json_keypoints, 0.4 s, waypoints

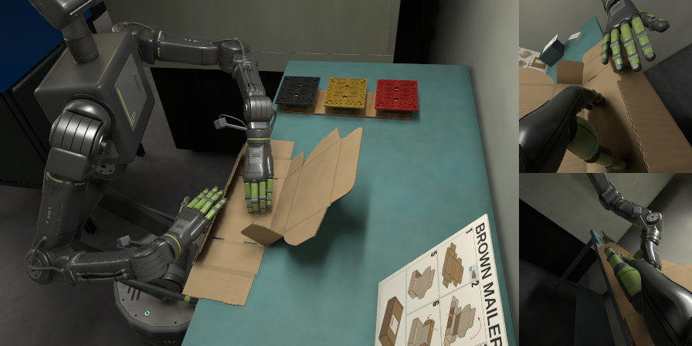R 267 -259 843, 23 47 -85, 35 77 53, 26, tips 56 104 75, 26 139 102, 4 150 106, -18 145 97, -43 127 79. L 408 -170 865, 0 -3 -100, 9 100 -3, 96, tips 17 9 123, 21 -106 124, 4 -106 125, -13 -107 122, -28 -103 103. Base. Camera 539 -938 1690, -10 71 -69, 99 4 -11
{"right": {"points": [240.0, -316.3, 945.0, 259.1, -277.3, 830.8, 275.3, -241.7, 855.0], "thumb": [55.8, 103.7, 74.7], "index": [25.9, 139.1, 102.3], "middle": [4.4, 150.4, 105.9], "ring": [-18.2, 144.8, 97.0], "little": [-43.1, 126.7, 79.2]}, "left": {"points": [408.7, -166.4, 985.2, 413.6, -112.4, 863.5, 403.1, -227.9, 867.0], "thumb": [17.4, 9.1, 122.5], "index": [21.0, -105.9, 123.9], "middle": [4.4, -106.0, 125.4], "ring": [-12.6, -106.9, 121.6], "little": [-27.9, -103.4, 102.7]}, "base": [0.0, 0.0, 0.000]}

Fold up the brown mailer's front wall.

{"right": {"points": [240.1, -315.7, 940.9, 257.1, -277.1, 826.1, 273.8, -240.9, 850.3], "thumb": [55.8, 103.8, 74.8], "index": [26.9, 143.1, 97.3], "middle": [4.4, 153.3, 101.7], "ring": [-17.3, 144.8, 97.0], "little": [-37.2, 119.2, 89.5]}, "left": {"points": [407.3, -167.2, 979.5, 412.0, -110.6, 858.9, 401.3, -226.1, 860.0], "thumb": [15.8, 8.5, 122.4], "index": [21.5, -105.9, 124.2], "middle": [4.7, -101.0, 126.5], "little": [-28.2, -104.4, 102.2]}, "base": [-0.1, 0.1, 0.000]}
